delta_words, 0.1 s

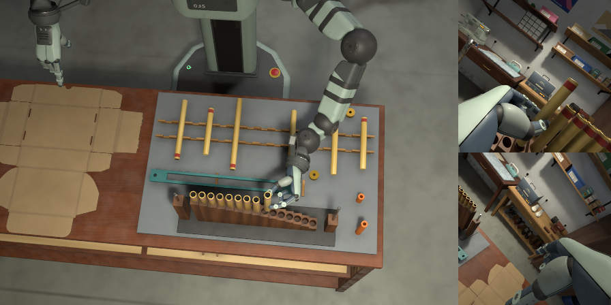R -431 1130 619, 0 100 0, -10 0 -100, 60, tips 13 -11 103, 13 88 104, 5 37 63, -9 34 56. L 33 1447 376, -87 0 -49, -49 1 87, 5, tips 13 -28 104, 13 -54 105, 6 -38 52, -8 -36 47. Base. Camera 1664, -5 94 33, 100 5 0

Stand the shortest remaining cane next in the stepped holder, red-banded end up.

R right 0 close 1t500500500i500501500m500500500r500500500 L left 3 down 1 near 1 tipleft 1 close 5t501491497i501508498m500500500r500500500 B500500500
